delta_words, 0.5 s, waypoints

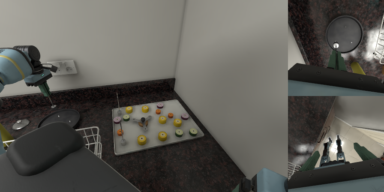R 246 352 69, 0 100 0, 82 0 -57, 110. L -515 371 573, 1 100 0, -9 0 -100, 4. Base. Head 35 34. Camera 552, 0 56 83, 100 0 0

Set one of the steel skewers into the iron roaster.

R right 0 tipaway 0 L left 19 down 30 away 4 ccw 14 close 4 B500500500 E500500
